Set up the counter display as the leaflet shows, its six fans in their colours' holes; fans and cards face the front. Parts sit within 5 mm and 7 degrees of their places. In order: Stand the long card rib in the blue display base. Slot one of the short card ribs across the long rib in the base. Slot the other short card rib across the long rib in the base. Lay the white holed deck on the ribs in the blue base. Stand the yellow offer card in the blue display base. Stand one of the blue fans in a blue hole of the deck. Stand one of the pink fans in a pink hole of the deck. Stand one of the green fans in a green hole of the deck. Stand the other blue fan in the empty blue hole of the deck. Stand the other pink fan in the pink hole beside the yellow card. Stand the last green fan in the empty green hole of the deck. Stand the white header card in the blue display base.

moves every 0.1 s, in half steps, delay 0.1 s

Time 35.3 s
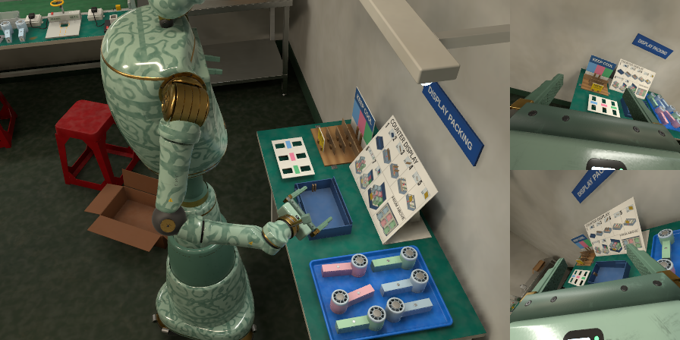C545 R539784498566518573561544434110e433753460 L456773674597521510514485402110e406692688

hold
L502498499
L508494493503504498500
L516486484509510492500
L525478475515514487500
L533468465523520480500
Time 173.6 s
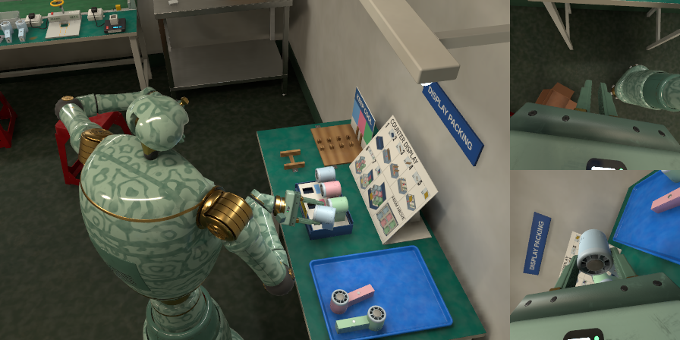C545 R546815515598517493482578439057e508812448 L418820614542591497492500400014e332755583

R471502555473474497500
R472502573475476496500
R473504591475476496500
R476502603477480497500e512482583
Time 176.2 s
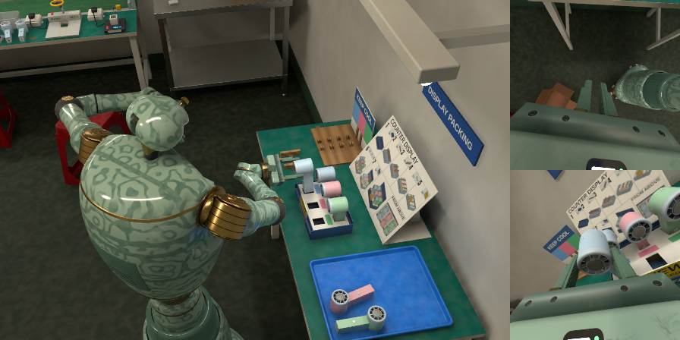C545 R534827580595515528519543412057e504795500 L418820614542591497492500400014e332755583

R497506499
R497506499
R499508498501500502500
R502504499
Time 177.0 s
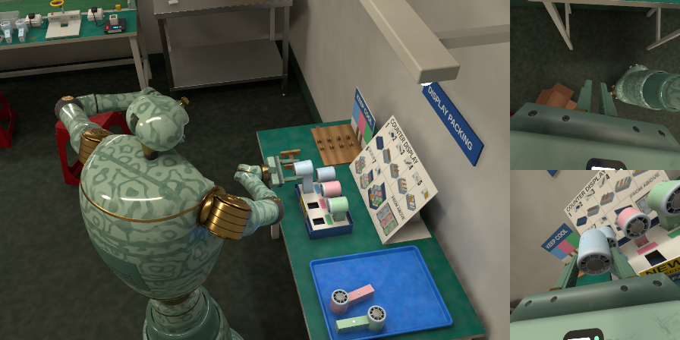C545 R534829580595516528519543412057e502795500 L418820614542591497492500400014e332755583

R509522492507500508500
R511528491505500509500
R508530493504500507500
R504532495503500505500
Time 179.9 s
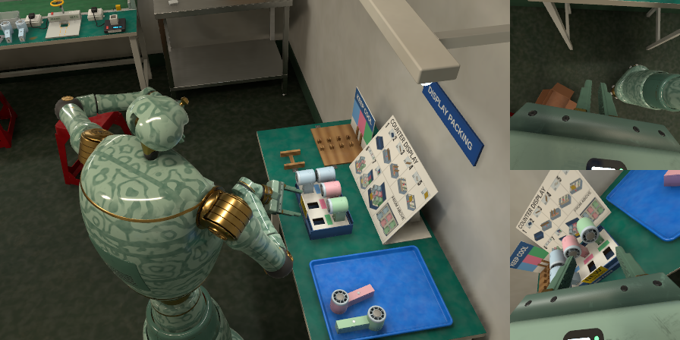C545 R531828533587549510486543411074e508811460 L418820614542591497492500400014e332755583

R530504394494518522503
R531510395494520522500
R534516398493520525500
R537522399491520526500e494490432
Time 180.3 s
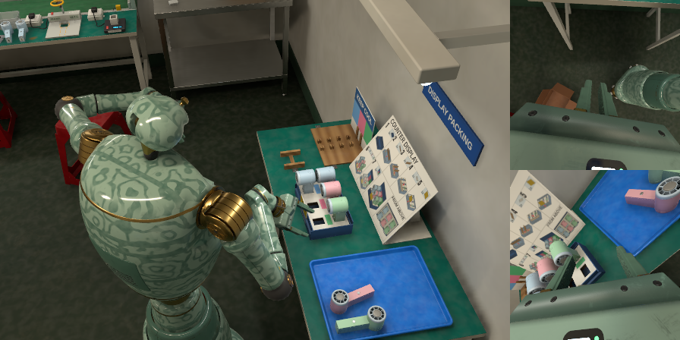C545 R538829510578563498469536412077e506812442 L418820613542591497492500400014e332755583

R537526399492520527500
R538530400492520527500
R538530405492520527500
R538532405492520527500
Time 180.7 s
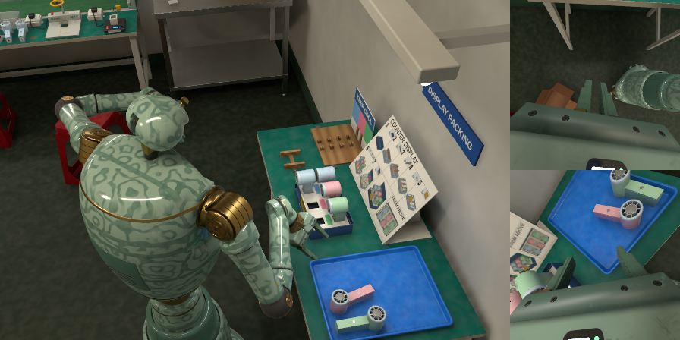C545 R546834488562577484450523416077e505809427 L418820613542591497492500400014e332754583

R537532408491520526500
R534532414493518525500
R529534429494516522500
R520536454496512514500
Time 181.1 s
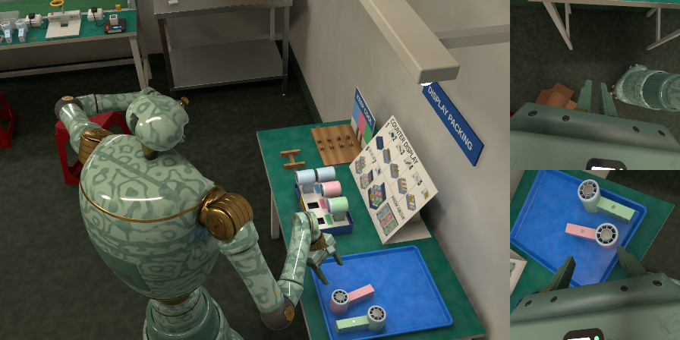C545 R554842468542586472435507424077e506804416 L418820613542591497492500400014e332754583

R512534477497506506500
R504520491
R501506497500500500500
hold
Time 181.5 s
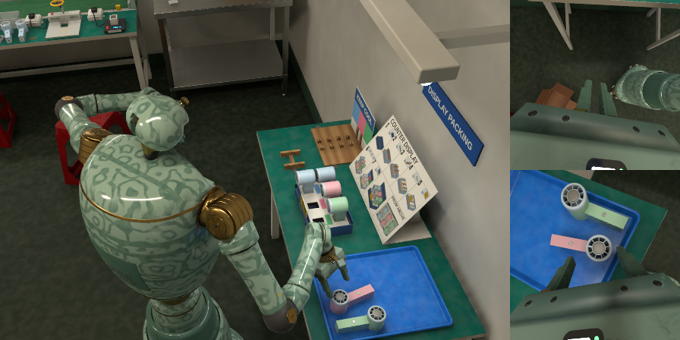C545 R557848461534588467431500428077e507802414 L418820613542591497492500400014e332754583

hold
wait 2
R498498501
R499498503
R499500503
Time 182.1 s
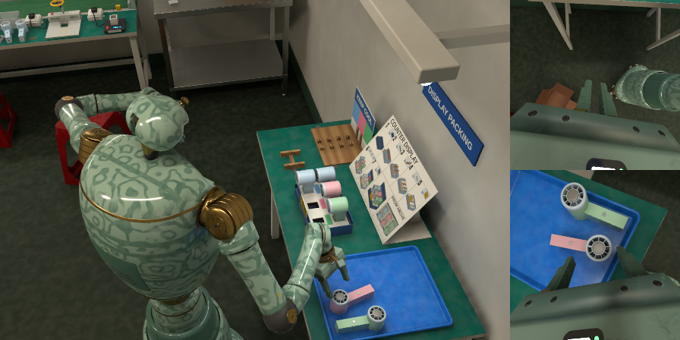C545 R557848461534588468431500428077e507802414 L418820613542591497492500400014e332754583

hold
hold
hold
Re493508504
Re475524516
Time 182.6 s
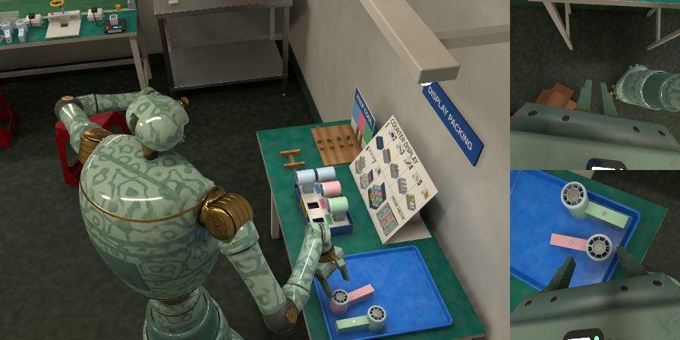C545 R557848461534588468431500428077e507802414 L418820613542591497492500400014e332754583

Re457534526
Re454534533
Re463526528
hold
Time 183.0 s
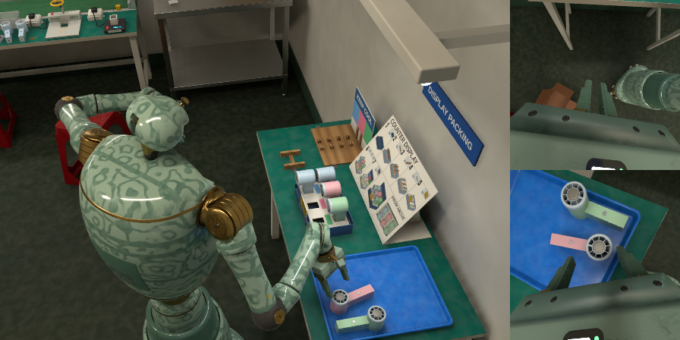C545 R557848462534588468431500428077e499808419 L418820613542591497492500400014e332755583

hold
R501516490498502501500
R501532481498504501495
R504536482
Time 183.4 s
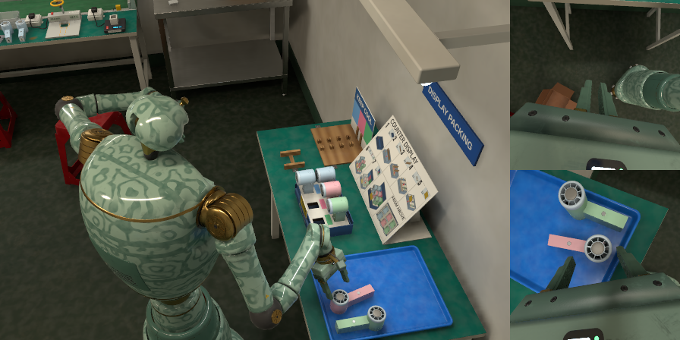C545 R557851460533588467430499428077e497809420 L418820613542591497492500400014e332755583

R509534483500500500496
R510534485
R509528488
R506514494
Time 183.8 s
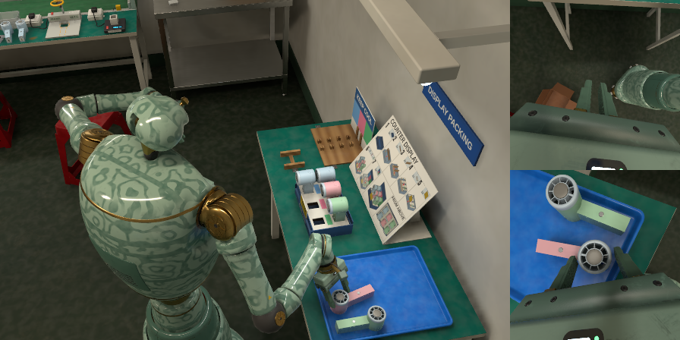C545 R559859457533588466430499429068e499807416 L418820613542591497492500400014e332755583

R502504499
hold
R500498500500500500483
hold
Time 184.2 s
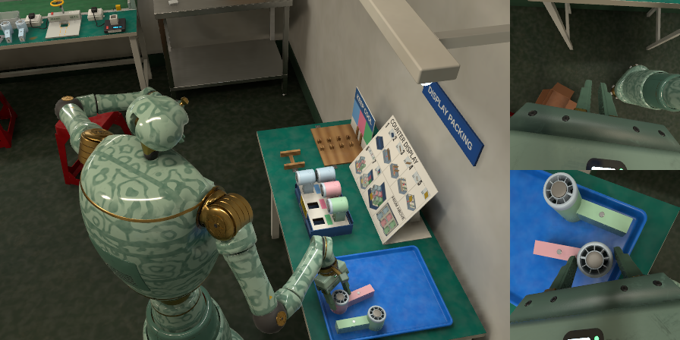C545 R560860456533588466430499429068e500806415 L418820613542591497492500400014e332755583

hold
hold
hold
R500500500500500500490
hold
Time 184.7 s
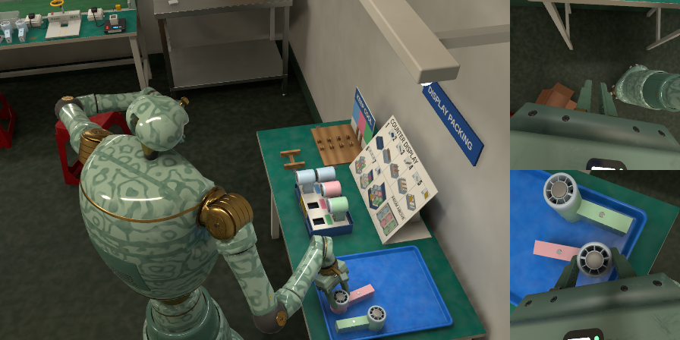C545 R560860456533588466430499429057e500806415 L418820613542591497492500400014e332755583

hold
R500472500499498498500
R500442500497496499500
R497418499495496498500
R498404501494494497500
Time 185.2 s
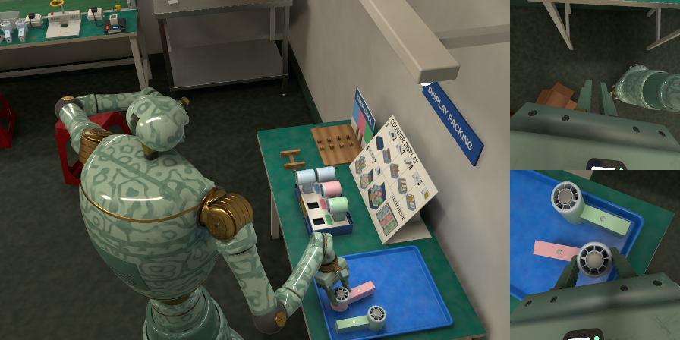C545 R560854456534588466431499427057e500806415 L418820613542591497492500400014e332755583

R497398504488490495500
R495408507484486495500
R493434516480480493500e474530563
R489460522475476493500e477520545
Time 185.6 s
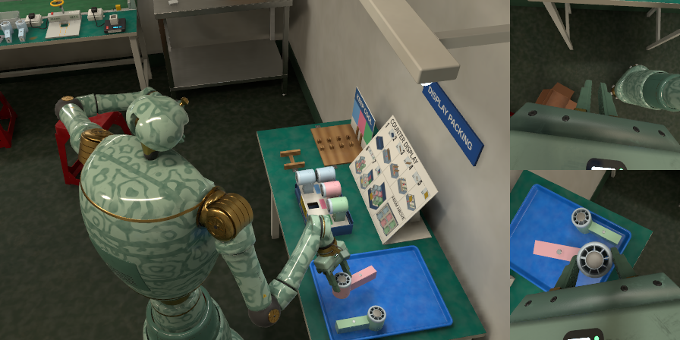C545 R559833457539584462437495423057e496812425 L418820613542591497492500400014e332755583

R486476524473476492500e486510524
R486486524474476491500e491506508
R487488526477474492500e492504502
R485488527475474493500e494502501
